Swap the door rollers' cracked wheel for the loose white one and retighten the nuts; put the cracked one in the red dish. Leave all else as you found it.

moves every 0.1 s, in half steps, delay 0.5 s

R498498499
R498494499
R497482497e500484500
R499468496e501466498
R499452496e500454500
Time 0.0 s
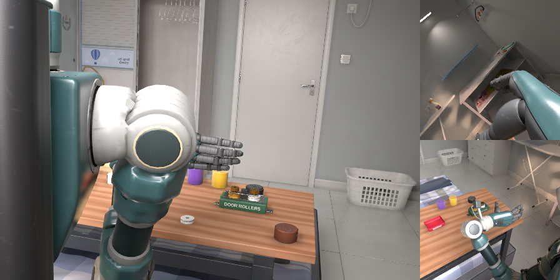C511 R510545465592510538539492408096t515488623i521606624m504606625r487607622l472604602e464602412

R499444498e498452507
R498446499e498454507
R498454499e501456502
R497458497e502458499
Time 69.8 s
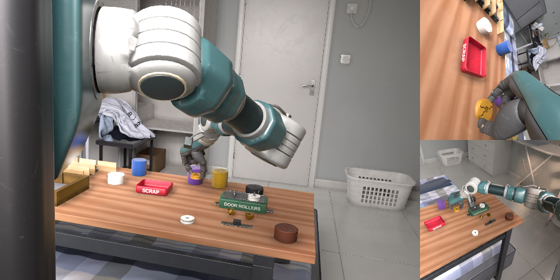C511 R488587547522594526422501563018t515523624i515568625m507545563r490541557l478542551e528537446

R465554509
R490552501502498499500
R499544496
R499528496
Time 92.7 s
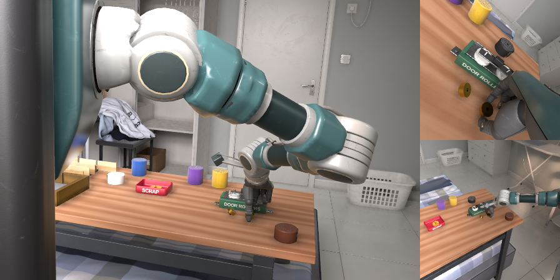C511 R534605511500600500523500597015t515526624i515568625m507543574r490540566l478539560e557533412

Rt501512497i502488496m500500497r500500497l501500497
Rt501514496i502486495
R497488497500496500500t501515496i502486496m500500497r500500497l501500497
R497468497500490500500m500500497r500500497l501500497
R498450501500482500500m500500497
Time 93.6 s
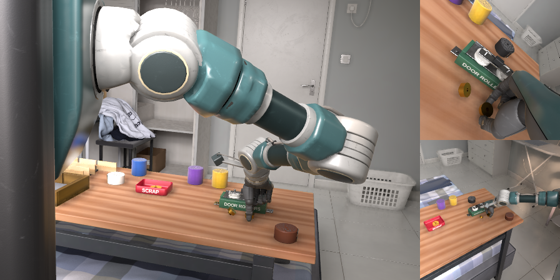C511 R534603511500600500521500598010t515528624i515563625m507544570r490540563l479539556e558532411

R505456528500462500500
R508470539500462500500
R510486547500462500500m500501498r500501499l500501499
R511496549502464499500
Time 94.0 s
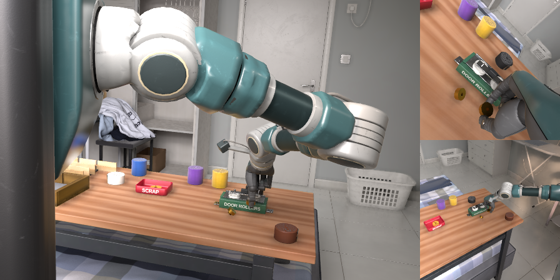C511 R534592512500600500500500600010t515529624i515563625m507544567r490540559l479539554e561524411

R511498549502466499500
R509500541502470499500r499501499l500501499
R504500530502476499500
R502500516501484498500
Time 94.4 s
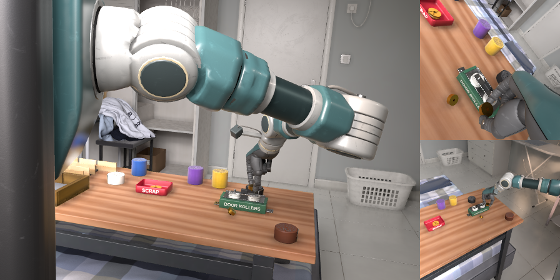C511 R536585519500600499473501596010t515529624i515563625m507544564r490541557l479540552e558526417

hold
hold
R499498496500500500500
hold
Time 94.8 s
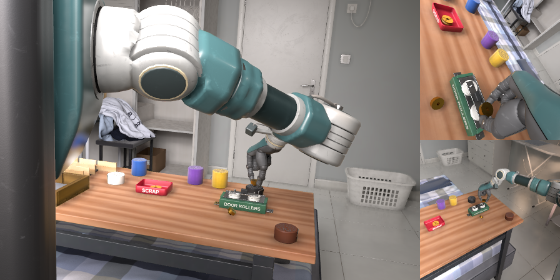C511 R538585529499600500452500588011t515529624i515564625m507545563r490542556l478541551e550530428

R498498499
R498500499
R498504499
R498508499
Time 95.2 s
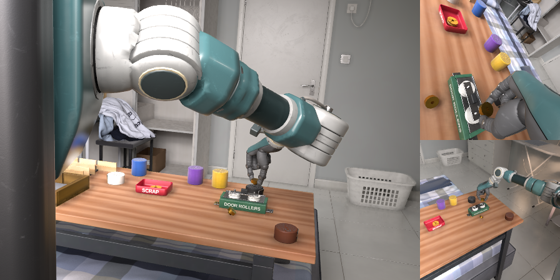C511 R538585531500600500447500585011t515529624i515564625m507545563r490542556l478542551e549530429

R498510499
R499510496
R499508496
R498508499
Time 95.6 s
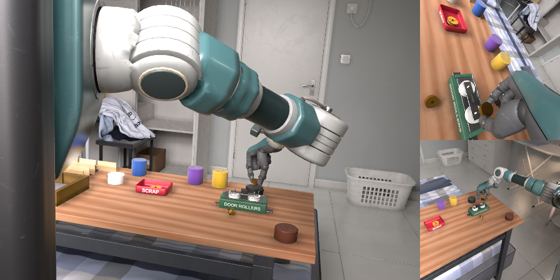C511 R538586531500600500447500585011t515529624i515564625m507545563r490542556l478542551e549530429

R498508499
R497510497
R497508497
R497508497
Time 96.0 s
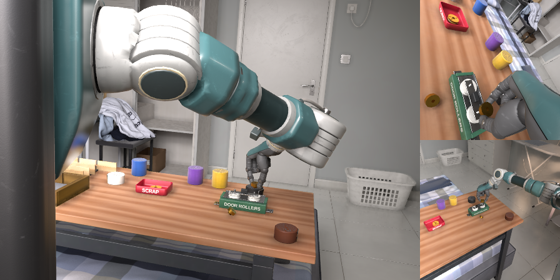C511 R538588531500600500447500585011t515529624i515564625m507545563r490542556l478542551e548531430

R499508498
R499510498
R499510496
R499506496
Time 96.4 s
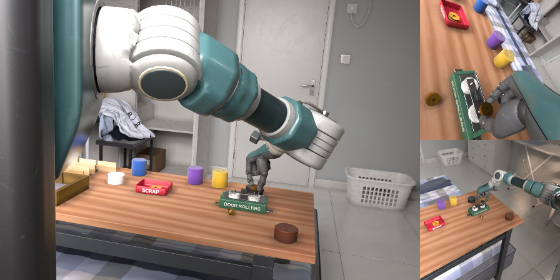C511 R538590531500600500447500585011t515529624i515564625m507545563r490542556l478542551e547532430

R497498497
hold
R499498498
hold
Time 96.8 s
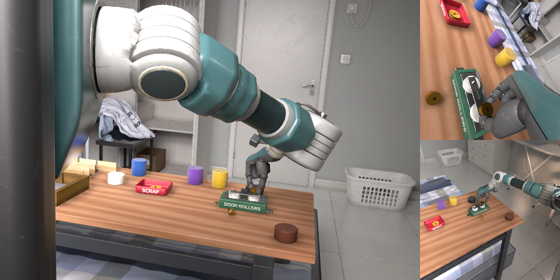C511 R538592531500600500447500585010t515529624i515564625m507545563r490542556l478542551e547533430

hold
hold
R499498496500530500500
R499498496500562500500
R497498497500576500500e513512470
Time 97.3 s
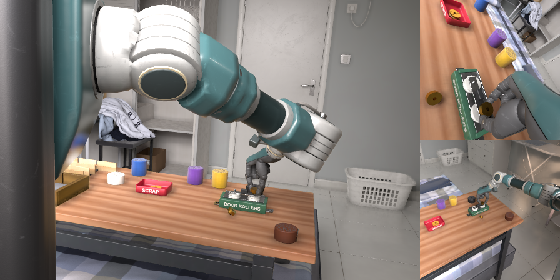C511 R538592531500600500447500585010t515529624i515564625m507545563r490542556l478542551e547533430

R497498497500580500500e491540480
R497498497500584500500e470562489
R499498498500592500500e460560504
R499498498500600500500
R499496498500580500500
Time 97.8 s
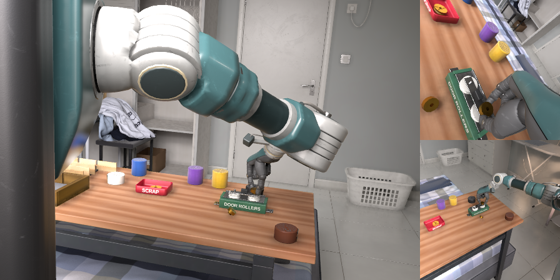C511 R538592531500600500473500596010t515529624i515564626m507545563r490542556l478542551e550533425

R499496498501540498500
R499498498499512498500
hold
Rt502514496r500501500
